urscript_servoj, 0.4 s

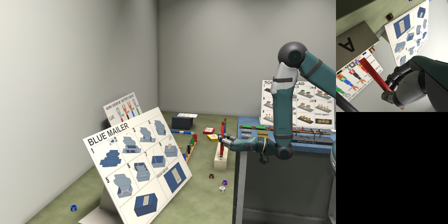R joints -10 45 141 -105 -97, 556 48 953, 87 -46 19, 47 88 0, 8, tips 15 34 125, 24 57 125, 7 58 126. Torso joints 591. Base. Camera 303 1157 1339, 40 -88 -25, -91 -41 0
servoj([-0.1674, 0.7910, 2.4644, -1.8353, -1.6890])
rq_move(233)
set_thumb([0.015, 0.034, 0.125])
set_index([0.024, 0.057, 0.125])
set_middle([0.007, 0.058, 0.126])
set_torso([0.591])
set_base([0.000, 0.000, 0.0000])

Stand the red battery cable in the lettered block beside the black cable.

servoj([-0.1681, 0.8405, 2.4407, -1.8760, -1.7027])
rq_move(255)
set_thumb([0.016, 0.044, 0.121])
set_index([0.023, 0.052, 0.124])
set_middle([0.006, 0.052, 0.123])
set_base([0.000, 0.000, -0.0001])
